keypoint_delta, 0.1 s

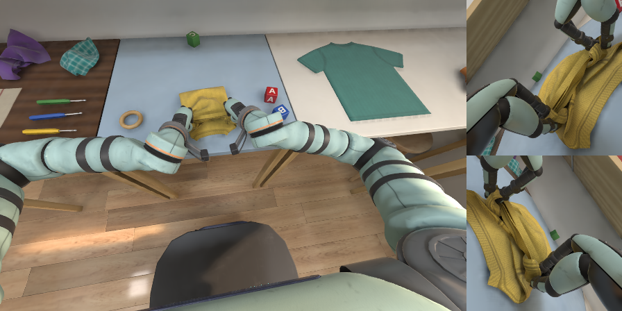R 11 408 325, -6 91 40, -54 -37 76, 1, tips 12 29 104, 16 42 105, 3 42 106. L -117 407 290, -6 91 40, -6 40 -91, 0, tips 12 -31 105, 17 -42 105, 4 -42 106. Base. Head -9 49. Camera 440, 4 91 41, 100 -4 0

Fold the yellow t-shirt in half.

R501500500497499503502502496t503518493i501487495m501493496 L500500499t502482492i499514495m500506497
